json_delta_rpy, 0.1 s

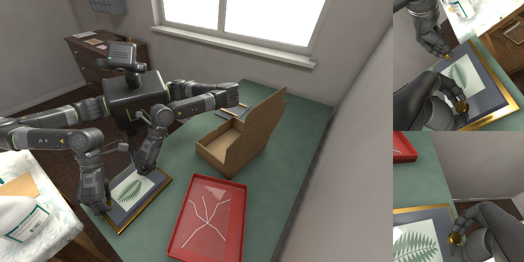R 568 -200 33, 0 1 -100, 96 -29 -1, 17, tips 14 31 124, 24 62 125, 7 63 125, -10 41 59, -21 40 54. L 482 -46 32, -1 1 -100, -55 84 1, 17, tips 15 -31 124, 24 -62 125, 6 -62 125, -10 -40 59, -21 -39 54. Base. Camera 934 -32 605, -67 28 -68, 40 92 -1

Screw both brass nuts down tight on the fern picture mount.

{"right": {"rotation": {"roll": 0.1, "pitch": 0.2, "yaw": -10.2}, "grip": 0.02, "ring": {"ring_x": 0.1, "ring_y": 0.6, "ring_z": -1.0}, "little": {"little_x": -0.2, "little_y": 0.5, "little_z": -1.1}}, "left": {"position": {"x": -0.1, "y": 0.2, "z": 0.4}, "rotation": {"roll": 0.1, "pitch": -0.2, "yaw": -10.1}, "grip": 0.02, "little": {"little_x": -0.4, "little_y": -1.0, "little_z": -1.2}}}
